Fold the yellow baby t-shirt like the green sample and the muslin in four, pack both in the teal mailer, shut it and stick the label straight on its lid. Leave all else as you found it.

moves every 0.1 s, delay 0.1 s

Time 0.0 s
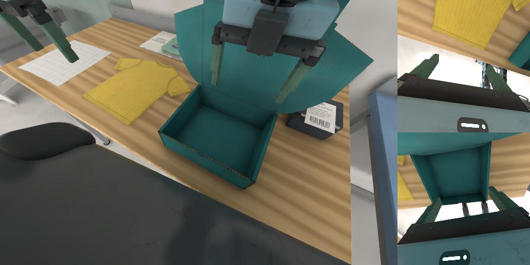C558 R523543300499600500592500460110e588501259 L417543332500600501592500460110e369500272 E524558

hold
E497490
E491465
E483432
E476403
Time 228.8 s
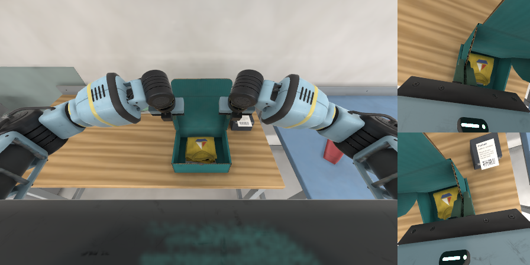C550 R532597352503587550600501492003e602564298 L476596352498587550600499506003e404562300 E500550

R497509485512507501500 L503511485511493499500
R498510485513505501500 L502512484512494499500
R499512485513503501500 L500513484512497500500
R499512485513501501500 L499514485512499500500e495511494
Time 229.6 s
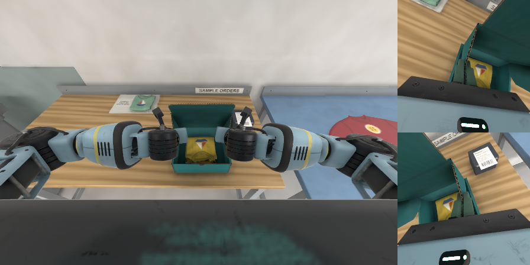C550 R531606340506563578599507487003e605576292 L477606340495563578599493513002e402573295 E500550

R500504496e500502500 L499506496
hold
R500500500
hold
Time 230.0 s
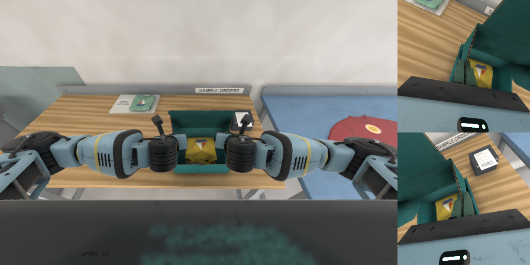C550 R531607339506560580599507487003e605576292 L477606339495560580599492512002e402574294 E500550

hold
R500504498503501501500 L499505498502499500500
R500507495506501501500 L499509495505499500500
R500510492508500500500 L499512493508500500500
R500512491510500500500 L499514492510500500500
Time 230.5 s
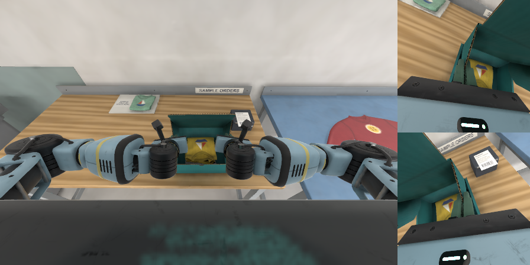C550 R531610337506553585599509487003e605579290 L477609337495553584599491511003e402577293 E500550

R500514491511500500500 L499515491511500500500e502512494
R500514492511501501500 L499515492511499500500e503511495
R500514493510501501500 L499515493510499499500e504513494
R500514493510500500500 L499516494510500499500e504514494
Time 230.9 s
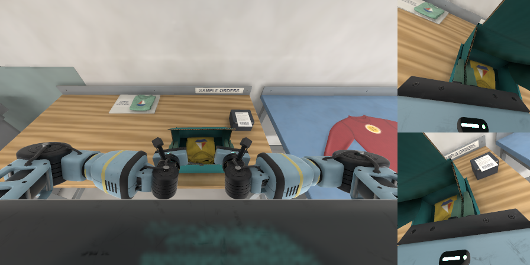C550 R531616334506538592599511489003e604585287 L477615334495538592599489510003e403583291 E500550

R501513494510499499500 L499515494510500500500e503512494
R501511496508499499500 L498512495508501501500
R501508497505499499500 L498509497505501502500
R501506498504499499500 L498507498504501501500
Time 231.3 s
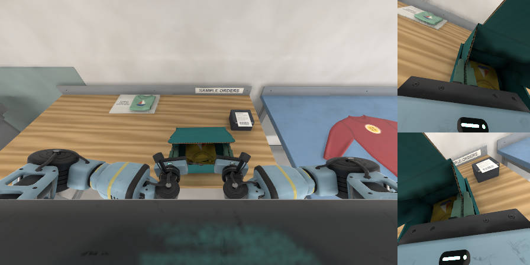C550 R531621332505526596599510492003e604589285 L477620332496526596599490507002e404587289 E500550

R501503499 L499504499
L499501500500500500500
hold
L500501500
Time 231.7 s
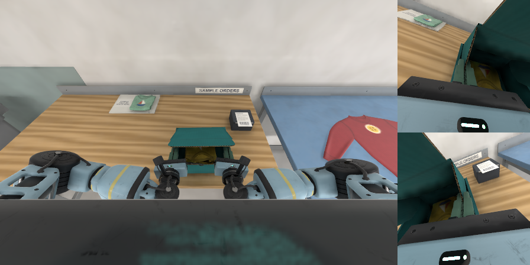C550 R532621332505524597599509493003e604590284 L477621332496524597599491506002e404587288 E500550

L499501500500500500521
L498501500500501502500
L498500500500503503500
L499499498
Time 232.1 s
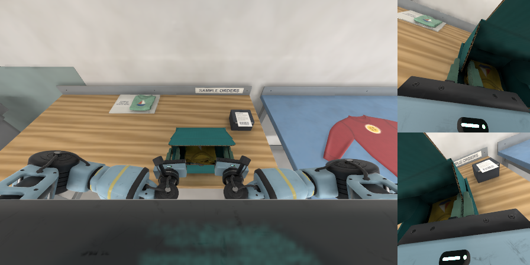C550 R532621332505525597599510493003e604589284 L476621332498524597600494504023e403586288 E500550

L499499496500501501500
L500498492
L500497488
L501496483e502502500
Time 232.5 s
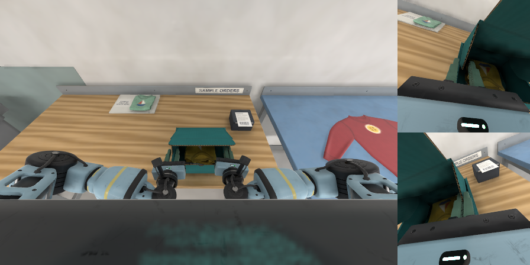C550 R532621332505525597599510493003e604589284 L476621328498524597600495503023e403587287 E500550

L501496481500500501503e502503500
L500495482500501501500e499508495
L499495485500502501500e493511489
L497494490503505502500e486507486
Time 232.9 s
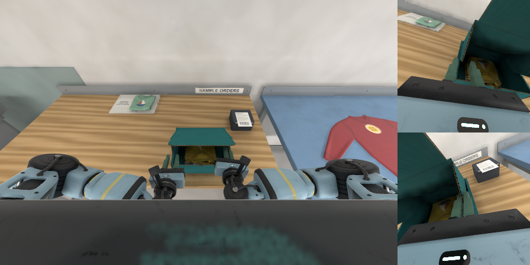C550 R532621331505525597599510493003e604590284 L476619320499524597600496502026e402590285 E500550

L497493495506509504500e480499486
L494494497508512505500
L492494497508513505500
L491494496508514504500
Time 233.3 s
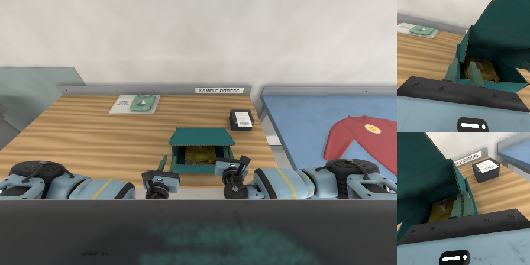C550 R532621332505525597599510493003e604589284 L473616319514515598599504486026e393587281 E500550

L490494496508514504503
L489494497508514505500
L490494497508514505500
L491494497508514504500e474484482
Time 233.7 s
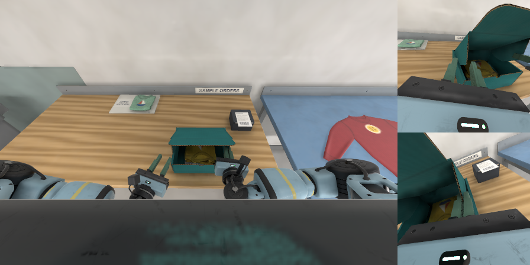C550 R532621332505525597599510493003e604589284 L469613317534505594593514466029e381578276 E500550

Re498499503 L492494497509514504500e475487477
L494494497509514505500e478488477
L496492498508514505500e481487479
L497493499508513505500e485486484
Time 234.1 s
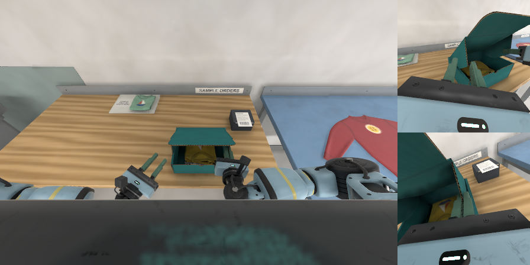C550 R532621331505525597599510493003e604589285 L467610316552496585583526450029e371572266 E500550

L497491500508513505503e488483490
L497490501508514505500
L497492501508514505500
L497490502509514504500
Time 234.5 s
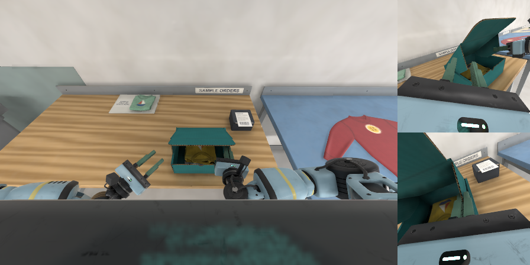C550 R532621331505525597599510493003e604589285 L465606316569491572569540439032e366565262 E500550

L497491503508514504500e493489491
L498491503508514505500
L498491503508513505503
L499491503508513505500
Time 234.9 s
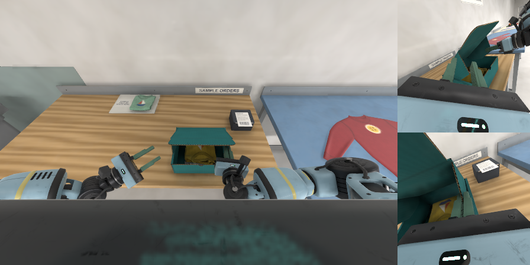C550 R532621332505525597599510493003e604589285 L465602317583489555552552432035e364560260 E500550

L499492503509513505500
L500492502509514505500
L502493502508514505500
L503493502508513505500
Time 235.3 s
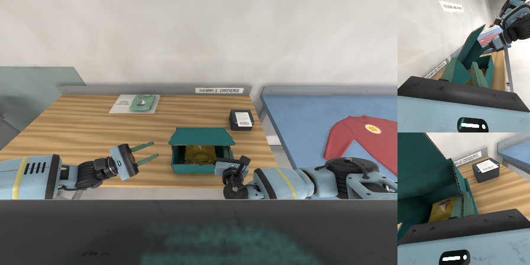C550 R532621332505525597599510493003e604589285 L465599318593491535532565431035e365555263 E500550

L504493502508513504500
L506494502508513504500
L507494502507512504500
L506495502506510504500
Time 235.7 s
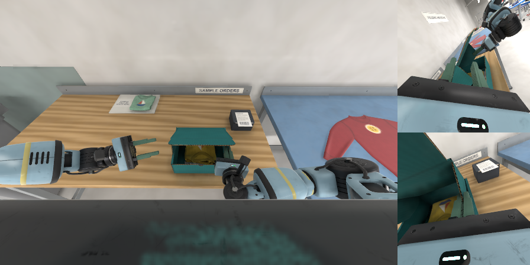C550 R532621332505525597599510493003e604589285 L467597318599495516515574434035e368550269 E500550

L506496502506509503500
L506497501505508503500
L505498501504506503500
L504498501503505502500
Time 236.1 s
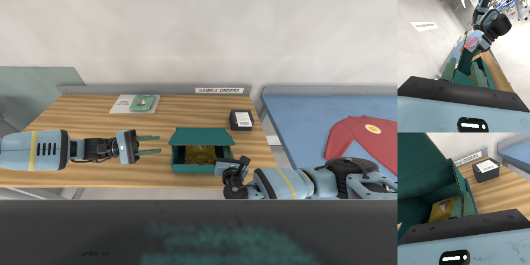C550 R532621332505525597599510493003e604589285 L469596319600499504503579439035e371547274 E500550

L503498501502504501500
L502498501502503501500
L501499501
hold
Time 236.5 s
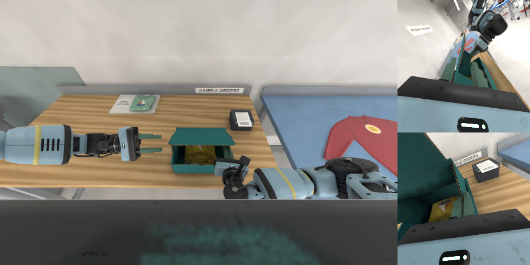C550 R532621332505525597599510493003e604589285 L470595319600500499499581441035e372546276 E500550

hold
L504499500500500500497
L508498500500500500495
L513498501
L516498501500500500494
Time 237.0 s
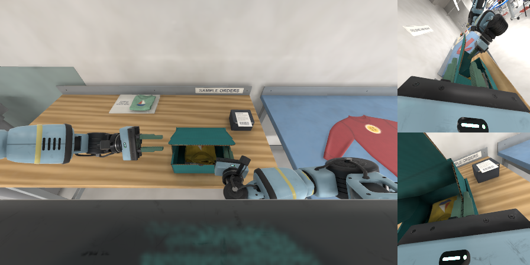C550 R532621332505525597599510493003e604589285 L472594319600501499499581441030e373546278 E500550

L517499500
L517500500500500500494
L514500500
L510500500
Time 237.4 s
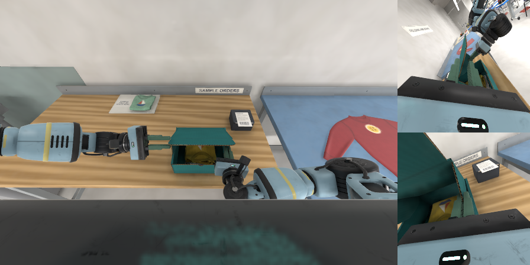C550 R532621332505525597599510493003e604589285 L480594320600500499499581441018e376547281 E500550

L505500499
hold
hold
L500500500500500500494
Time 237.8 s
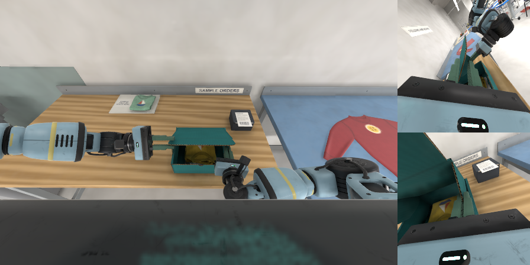C550 R532621332505525597599510493003e604589285 L482594319600500499499581441018e377548282 E500550

hold
L500500500500500500495
L500500500500500500496
L500500500500500500497
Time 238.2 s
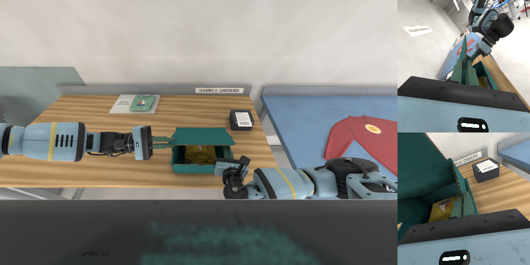C550 R532621332505525597599510493003e604589285 L482594319600500499500581441007e377548282 E500550

L500500500500500500497
hold
hold
hold
L499501500499500500497
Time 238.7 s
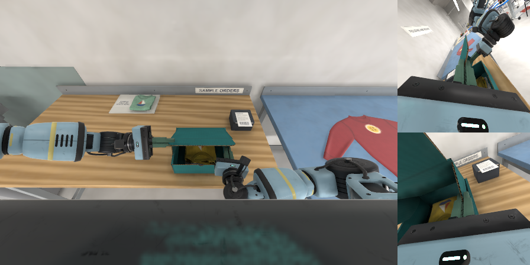C550 R532621332505524597599510493003e604589285 L482594319600500499500581442002e377548282 E500550

hold
hold
R501500500500499498521 L500501500500500501504
R503500499500497496523
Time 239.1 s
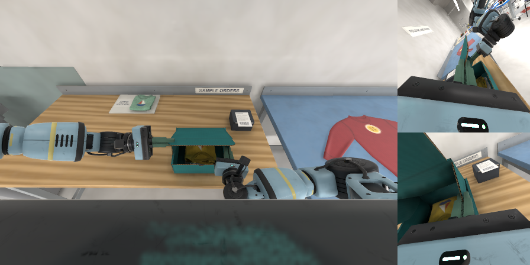C550 R532621332505524597599509493005e604589285 L482594319600500499500581441002e377548282 E500550

R502499493500497497500 L500501500
R501497487500499499503
R500495481500500499500
R500494478 L500501500499500500500
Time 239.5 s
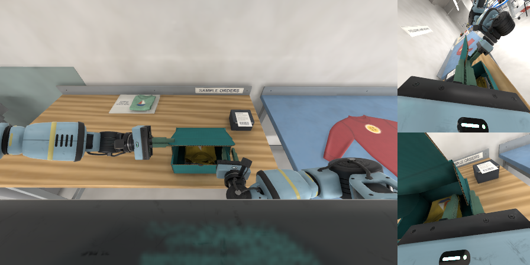C550 R532620328503524597600505496029e605589284 L482594319600500499499581442002e377548282 E500550

R500495479
R500496484500499499500e502510490
R501498492 L500501500501500500500
R504500497499499499500 L500501500503500500500
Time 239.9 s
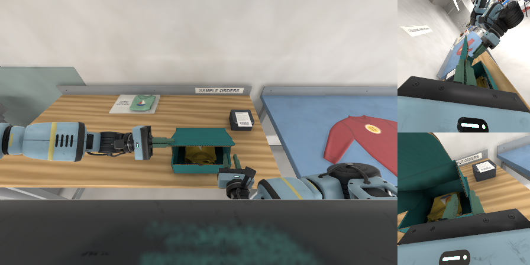C550 R532618320502524597600504497029e606592280 L482594319600500499499581441002e377548282 E500550

R508500501499498498500 L500502499505500500500
R511500501498497497500 L500503498507500500500
R515500501497496495500 L500505497510500500500
R518500501497496494500 L500506497513500500500
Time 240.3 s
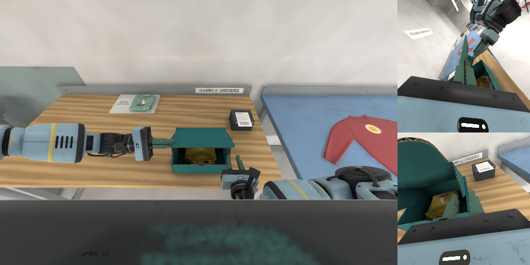C550 R536618319500526596600500500029e613588278 L482595318600500499500586449002e376549281 E500550

R520500502496494493500 L500508496515501500500
R519499502496493492503e525475493 L500508496517501501500
R516499502495492491500 L500508496517500501500
R513499504494491490500 L500508497518500500500
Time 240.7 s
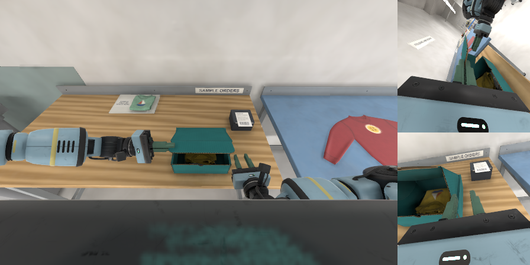C550 R544618320494532595599489510032e623578275 L482598317600500499499595469002e376553280 E500550

R512499507493491489500 L500509498518500500500
R510498510493490488504 L500509498518500501500
R508498512493490488500 L499509498519500501500
R508498513493490488503 L499509498519500501500
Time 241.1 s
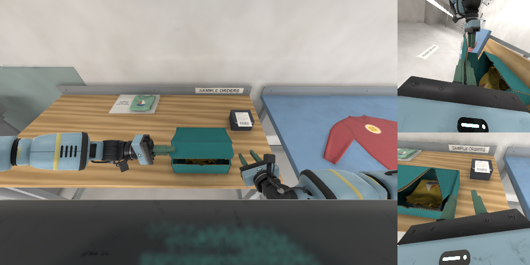C550 R549617324487543589593474526036e630568273 L482602316600500499500600494002e375557279 E500550

R506497513493490488500 L500509499518500500500
R504495512493490489500 L500509499518500500500e502504502
R502495509493490489500e503476504 L500509500518500501500
R501494507493490488505 L500509501518500501500
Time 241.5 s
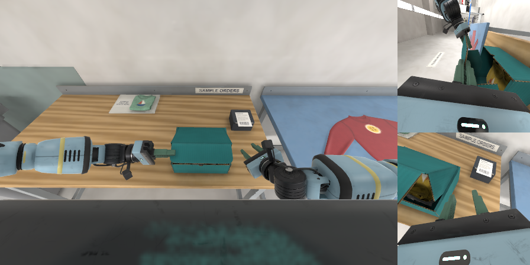C550 R552616329483555582583463542039e633558273 L482606315600499499501598521002e376559279 E500550

R499490506493490488500 L500509500518500501500e502505500
R497487504493490488504 L500510500518500501500e503503503
R494482503493490488500 L500509501518500501500
R492480502493490488504 L500508502518500501500
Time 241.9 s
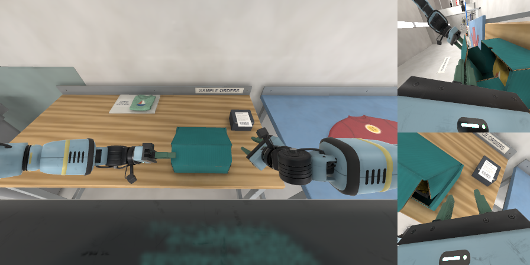C550 R551612331482564574569455556048e632550275 L482609315600500499501590543002e377561279 E500550

R490479501493490488500 L499507503518500501500e502504501
R488480500493490488503 L499508503518500501500e504501503
R487485499493490488500 L500508503518500501500e503502503
R485490498493490488504 L500508503518500501500e503502503
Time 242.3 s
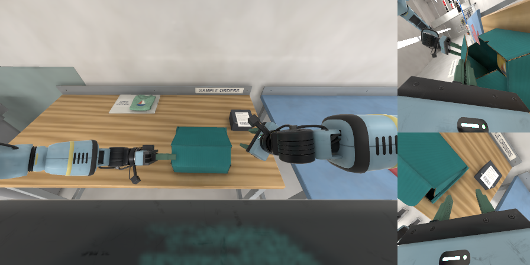C550 R546602331484576563549450572055e626536283 L482613316600499499501574567002e379564281 E500550

R480497495493490488500 L500508502516500501500
R474498494493490489504 L500505503515500501500
R467502490493490488500e458483530 L500505503512500501500
R461501488494490488503e450483531 L500504502509499502500e501499501
